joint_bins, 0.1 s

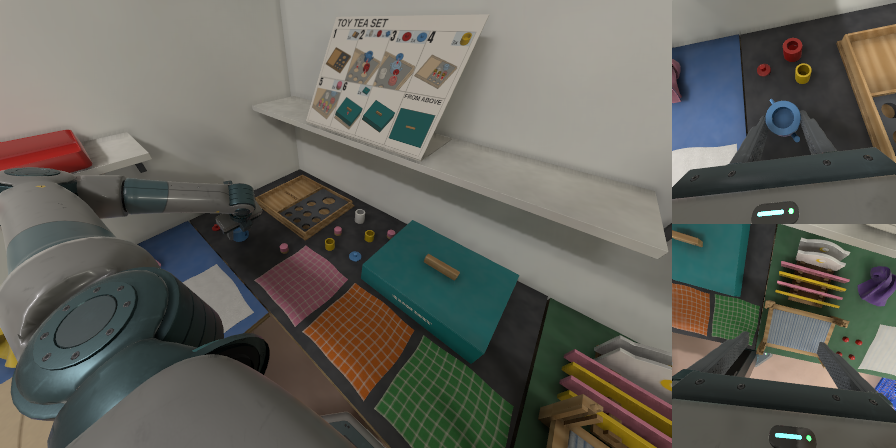R joints 140 62 -110 125 -57 97 -118, 409 -323 1148, 0 0 -100, 0 -100 0, 128. L joints 97 97 -120 121 -134 84 116, 365 696 823, 7 54 -84, 99 -12 0, 57. Torso joints 663. Base. Head 38 42. Camera 118 52 1395, 58 46 -67, 62 -79 0

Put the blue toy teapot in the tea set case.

128 128 128 128 128 128 128 255 127 119 130 124 131 128 128 104 128 128 128 128 128 128
